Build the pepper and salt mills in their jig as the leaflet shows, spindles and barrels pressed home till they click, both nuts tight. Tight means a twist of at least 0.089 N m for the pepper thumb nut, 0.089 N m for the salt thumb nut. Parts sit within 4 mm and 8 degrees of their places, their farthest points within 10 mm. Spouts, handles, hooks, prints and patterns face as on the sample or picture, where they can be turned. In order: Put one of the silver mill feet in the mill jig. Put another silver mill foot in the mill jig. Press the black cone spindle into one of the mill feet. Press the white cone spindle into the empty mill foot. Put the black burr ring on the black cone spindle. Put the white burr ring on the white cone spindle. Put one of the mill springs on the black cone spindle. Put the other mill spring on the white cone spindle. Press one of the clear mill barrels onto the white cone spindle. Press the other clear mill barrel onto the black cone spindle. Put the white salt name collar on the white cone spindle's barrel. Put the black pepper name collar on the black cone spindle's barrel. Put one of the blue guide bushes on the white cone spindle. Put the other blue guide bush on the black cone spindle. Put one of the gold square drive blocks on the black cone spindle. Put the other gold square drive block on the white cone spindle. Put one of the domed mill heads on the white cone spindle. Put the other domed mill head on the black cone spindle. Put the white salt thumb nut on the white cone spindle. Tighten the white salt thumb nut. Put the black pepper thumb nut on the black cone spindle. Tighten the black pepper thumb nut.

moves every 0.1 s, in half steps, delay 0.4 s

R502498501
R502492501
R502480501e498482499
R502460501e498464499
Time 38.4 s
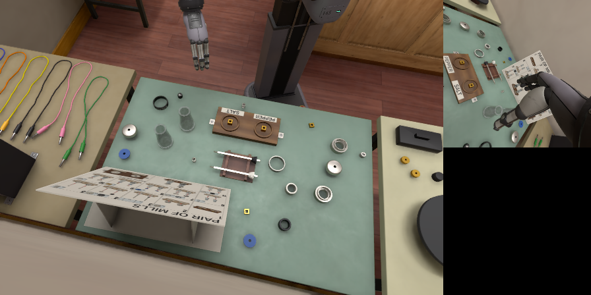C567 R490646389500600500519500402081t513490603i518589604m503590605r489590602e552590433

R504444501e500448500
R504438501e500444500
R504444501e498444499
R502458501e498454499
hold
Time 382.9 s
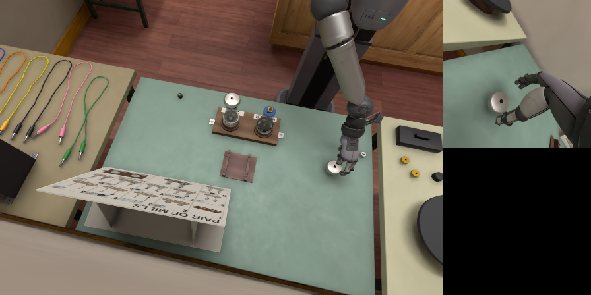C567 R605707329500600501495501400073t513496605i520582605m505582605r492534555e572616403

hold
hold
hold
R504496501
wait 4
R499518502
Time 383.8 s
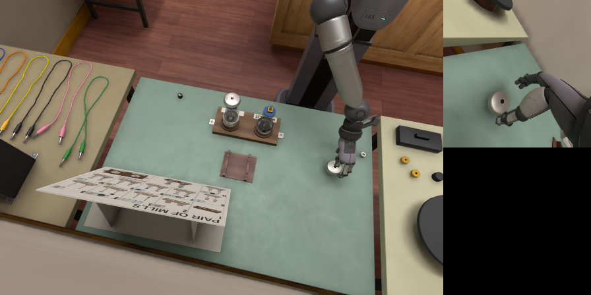C567 R604708328500600500496500400073t513496605i520582605m505582605r492534555e572619402

R499538502e495532494
R499552502
R499552502
R499544502
R501534502
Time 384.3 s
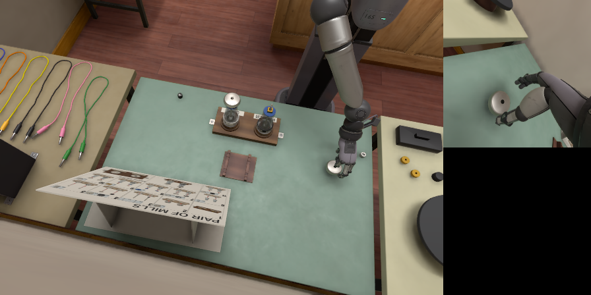C567 R604709328499600500496500400073t513496605i520582605m505582605r492534555e573619402

R501520502
hold
hold
hold
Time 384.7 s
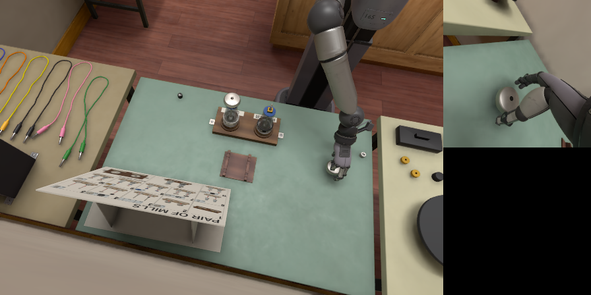C567 R604717329500600500496500400073t513496605i520582605m505582605r492534555e573625400

hold
Rt500505500i500495500m500495500
hold
Ri500495500m500495500
Rt500504500i500495500m500495500
R502498501t500505500i500495500m500495500
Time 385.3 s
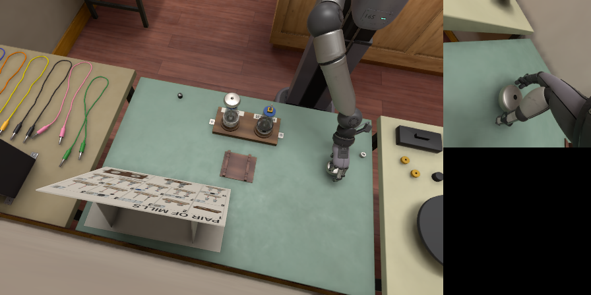C567 R604720329500600500496500400073t513496605i520582605m505582605r492534555e573627400

Ri500495500m500495500
Rt500504500i500495500m500495500
Rt500504500i500495500m500495500
Rt500504500i500495500m500495500
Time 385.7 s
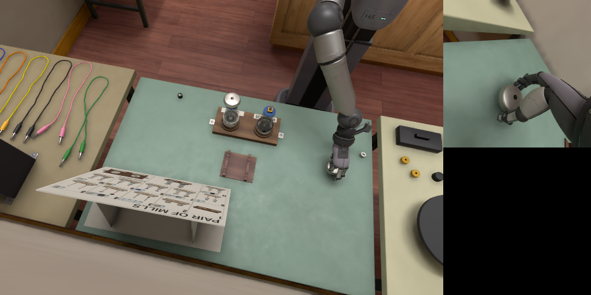C567 R604720329500600500496500400062t513502605i520576605m505576605r492534555e573627400

Rt500501500i499500500m501500500
Rt500509500i499497500m500497500r500500499
Rt501518498i499493499m500493498r500500498
Rt501523497i499489499m500490498
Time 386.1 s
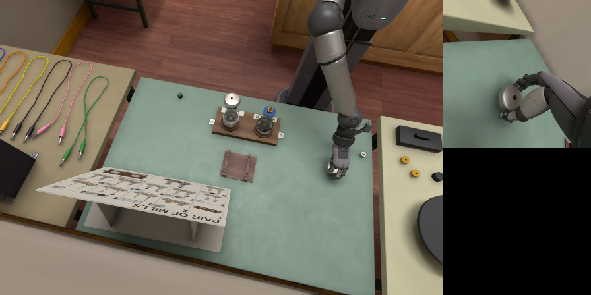C567 R604719329500600500496500400051t513506605i520570605m505570605r492534555e573627400

Rm500490498r500500497
Rt501522497i499487499m500488498
Rr500500498
Rr500500498
Rr500500498
hold
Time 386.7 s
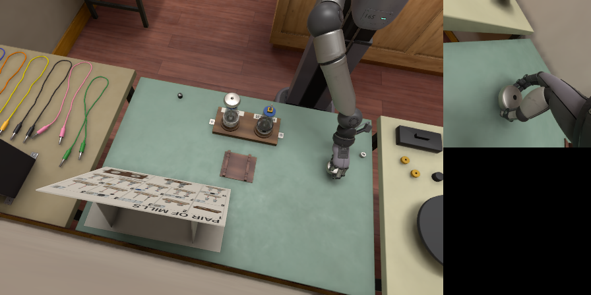C567 R604719329500600500496500400048t513508605i520569605m505569605r492534552e573627400

Rt502523496r500500498
hold
hold
Rr500501499
R500500500
hold
hold
Rr500501499
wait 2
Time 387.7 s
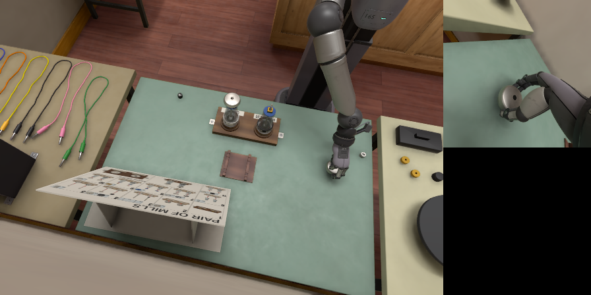C567 R604719329500600500496500400048t513508604i520569606m505569605r492535548e573627400

Rr500498501
hold
hold
Rr500498501
Rr500498501
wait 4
R501482502498498499500
R501464502497496497500
R499456502495494490500
R499460504495492482500
R494468505497490476500
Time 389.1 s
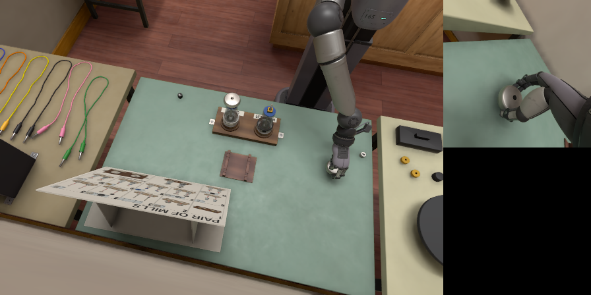C567 R604719329500600500496500400048t513508604i520569606m505569605r492532549e573627400

R493474504495488474500
R490478505495488474500
R489480507495488474500
R486480510497490476500
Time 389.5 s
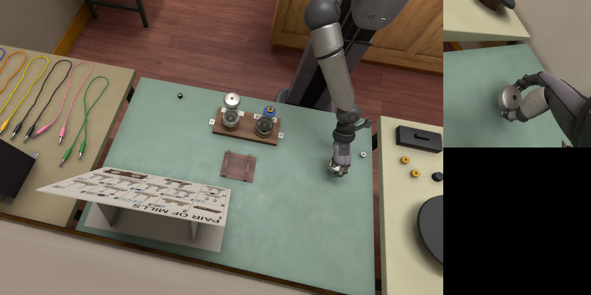C567 R604714329505600498499498400048t513508604i520569606m505569605r492532549e570624402

R484482512497490476500
R481486513497490476500
R479488513497492474500
R477490514497492474500
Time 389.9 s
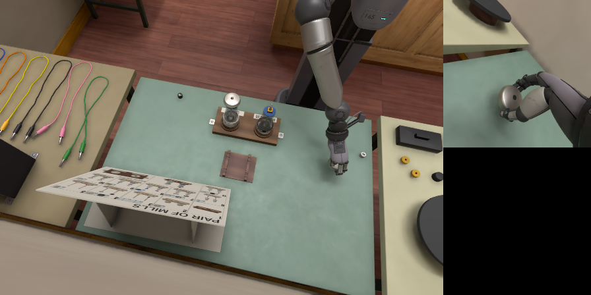C567 R603710329520598496505495400048t513508604i520569606m505569605r492532549e564623405

R476492516497492476500
R474494517497492476500
R473496519496494478500e487502509
R479498514e489502507
